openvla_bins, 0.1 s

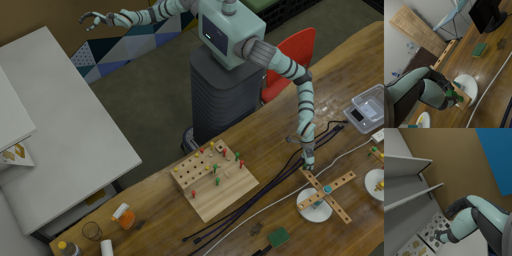R -515 -491 1718, -80 60 -6, -59 -76 28, 42, tips 13 12 104, 18 67 105, 3 67 105. L 536 178 1706, 6 52 85, -29 -81 51, 13, tips 13 -26 104, 18 -51 105, 4 -52 105. Base. Camera 1809, -3 -50 -87

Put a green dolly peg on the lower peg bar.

128 128 128 128 128 128 134 128 128 128 128 128 128 128 128 128 128 131 134 128 128 128 0 128 128 128 128 128 128 128 128 128 128 128 128
